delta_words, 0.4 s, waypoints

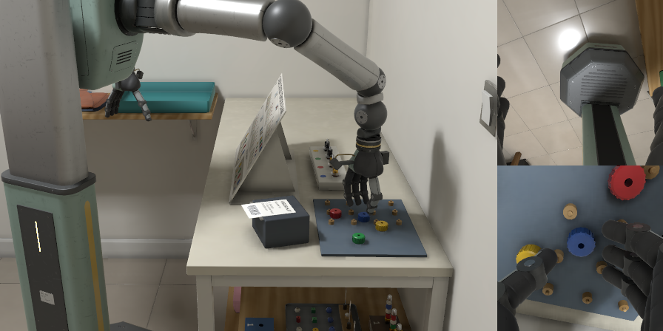R 283 664 1403, -1 100 0, -34 0 94, 39, tips 0 -30 145, 23 27 147, 0 27 147, -23 27 147. L -408 609 2006, 0 100 0, 90 0 -44, 126, tips 0 76 145, 23 -74 147, 0 -74 147, -23 -74 147. Base. Camera 721, 0 37 93, 100 1 0

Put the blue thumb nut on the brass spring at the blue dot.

R right 1 down 29 away 3 tipaway 0t500500500i500501500m500500500r500501500 L right 0 B500500500
